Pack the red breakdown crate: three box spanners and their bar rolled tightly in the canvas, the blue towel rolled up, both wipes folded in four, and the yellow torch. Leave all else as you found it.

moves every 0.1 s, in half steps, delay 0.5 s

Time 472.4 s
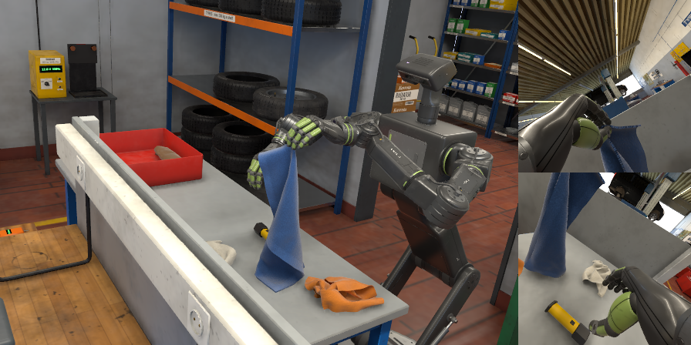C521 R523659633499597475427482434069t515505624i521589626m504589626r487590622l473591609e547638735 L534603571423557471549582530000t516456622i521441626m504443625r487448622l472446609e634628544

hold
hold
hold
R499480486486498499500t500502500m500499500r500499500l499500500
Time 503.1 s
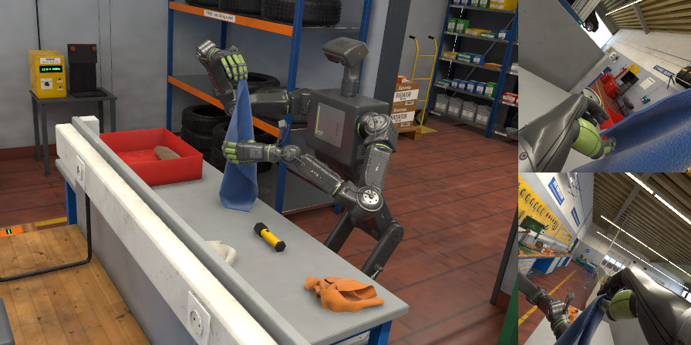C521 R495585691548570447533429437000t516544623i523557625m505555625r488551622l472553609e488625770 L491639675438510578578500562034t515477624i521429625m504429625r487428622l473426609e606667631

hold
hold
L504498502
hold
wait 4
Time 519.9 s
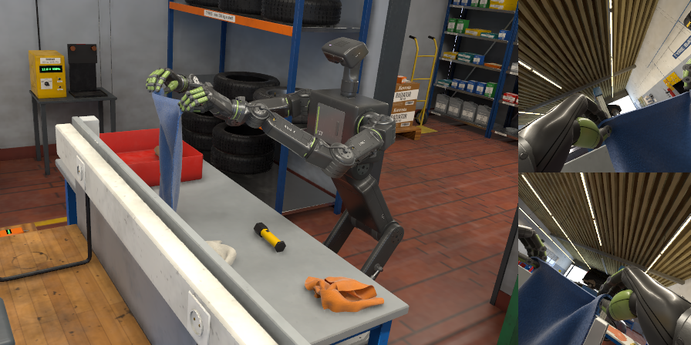C521 R427597667466543416477410463000t516545622i523557625m504556625r488551622l472553609e490635766 L456596620410541483537590523000t516455622i521441626m504446624r487449622l472446609e577632630

R543544527512494493500 L543546527508502488500
R541544526515494493500 L541546526509500485500
R541544526515494493500 L541544526509500485500e530510486
R541544526514494491500 L541544526507500487500e533510486
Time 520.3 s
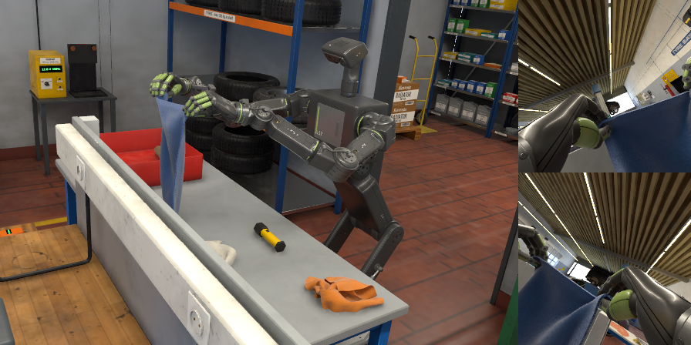C521 R431602669469547418475412459000t516545622i523557625m504556625r488551622l472553609e489638771 L461601622412545484540588526000t516455622i521441626m504446624r487449622l472446609e580635629

R543544527514494491500 L541544526508500488500
R541542526513494494500 L541542526508500488500
R541544526513494494500 L541544526507500487500
R541544526514494491500 L541544526509500485500
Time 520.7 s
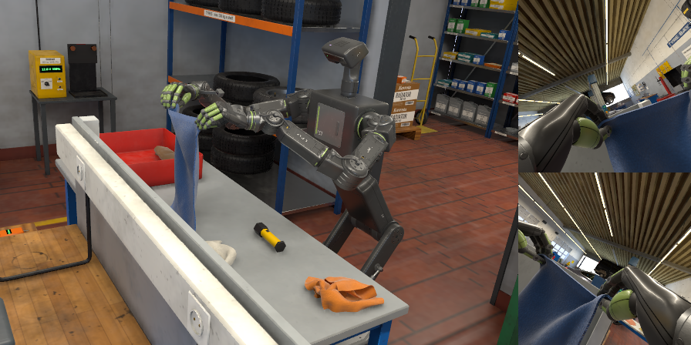C521 R440613675475557422473418449000t516545622i523557625m504556625r488551622l472553609e489643780 L470612628417554487549581531000t516456622i521441626m504446624r487449622l472446609e587640625

R540544527514494491500 L541544526510502487500
R540544524513494494500 L540542524508500488500
R541544526513496494500 L541544526507500487500e525504493
R540542524515496493500 L541544526507500487500e525504493
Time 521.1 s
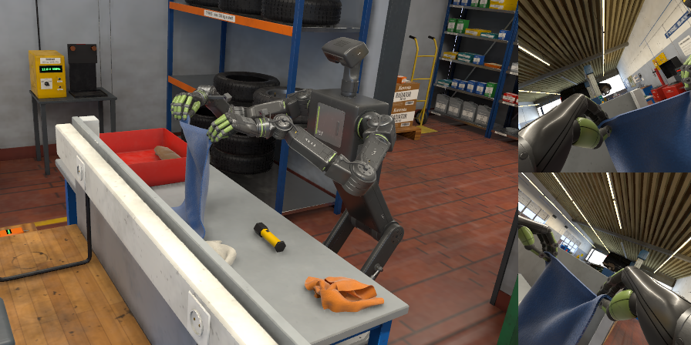C521 R449623681481566427471426440000t516545622i523557625m504556625r488551622l472553609e490647789 L479623634422563491556575536000t516456622i521442626m504446624r487449622l472446609e594643623

R540542524514494491500 L541544526509500485500
R540542524514496491500 L540542524509500485500
R540542524516498492500 L537540524507500484500
R539540522518498493500 L537540524509500482500
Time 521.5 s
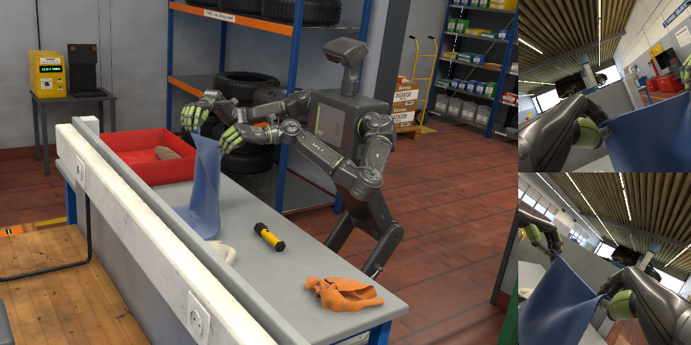C521 R458634686488574434470434432000t516545622i523557625m504556625r488551622l472553609e492650797 L487633640429570495563566541000t516456622i521442626m504446624r487449622l472446609e600646622

R539538522518498493500 L537540524509500482500
R539538522518498493500 L537540524508500481500
R539538522518500493500 L537538524508500481500
R539538522519500492500 L537538524508498481500
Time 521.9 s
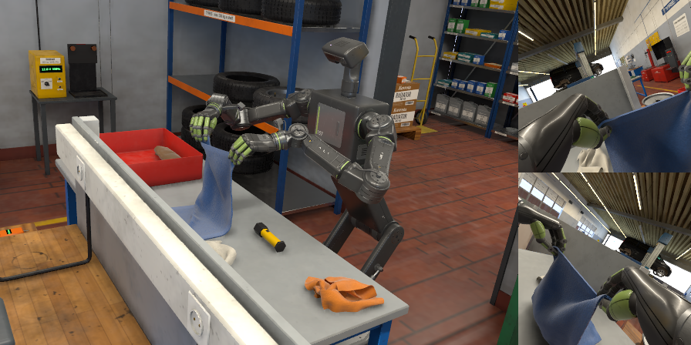C521 R467644692494581442468443424000t516545622i523557625m504556625r488551622l472553609e494652803 L496643645437578500569557544000t516456622i521442626m504446624r487449622l472446609e605648620

R538538521519500492500 L537538524506498482500
R538538521519500492500 L537538524508500481500
R539540522519500492500 L537538524508500481500e509500498
R538538521518500493500 L537538524509498482500e507500499
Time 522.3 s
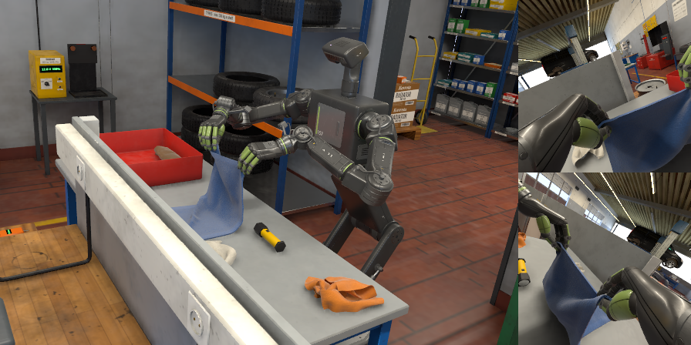C521 R475653697499588453466456417000t516545622i523557625m504556625r488551622l472553609e495652808 L505653650448585505576544548000t516456622i521442626m504446624r487449622l472446609e608649620

R538538521518500493500 L536538522509498482500
R538538521518500493500 L536538522508500481500
R539540522519500492500 L537538524508500481500
R535536521516500492500 L533536522507500484500
